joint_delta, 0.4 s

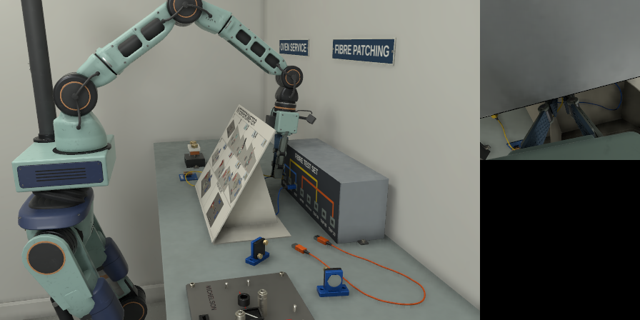R joints -6 48 -5 80 1 59 0, 578 12 77, -14 -5 -99, 3 -100 5, 12. Torso joints 406. Base. Camera 226 -1198 460, 19 95 -27, 98 -20 -1

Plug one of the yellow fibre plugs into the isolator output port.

R494471498583500376505488 B500500500
